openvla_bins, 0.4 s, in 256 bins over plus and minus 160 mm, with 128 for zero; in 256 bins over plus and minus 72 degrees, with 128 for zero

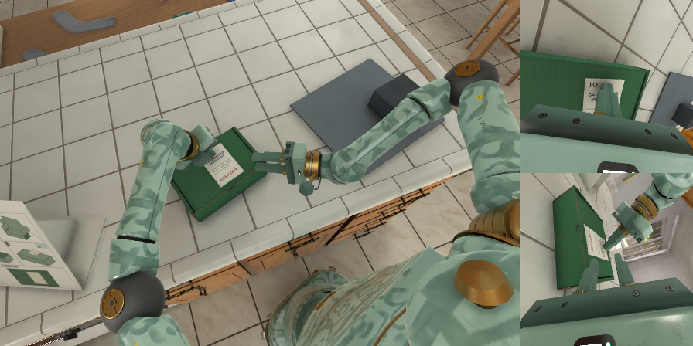R -3 -28 680, -96 -7 29, -19 -60 -78, 30. L -136 -55 733, 26 4 97, 76 -63 -17, 0. Base. Camera 1648, -5 -42 -91

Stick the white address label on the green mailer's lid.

145 83 131 122 133 132 77 132 128 110 128 128 128 0 128 128 128
